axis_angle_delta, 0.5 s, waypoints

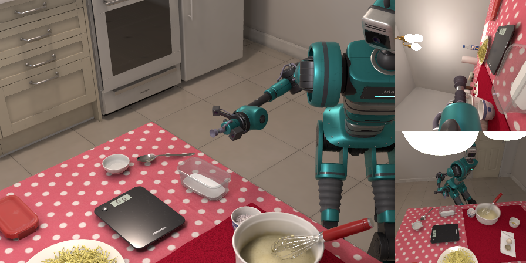R 171 -488 166, 73 -67 14, -13 -34 -93, 40. Camera 1549 -419 1045, -84 -7 -53, -6 100 -3

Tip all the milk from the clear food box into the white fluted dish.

position: -3.0 3.6 -8.0; rotation: 0.39 0.90 0.19 13.9
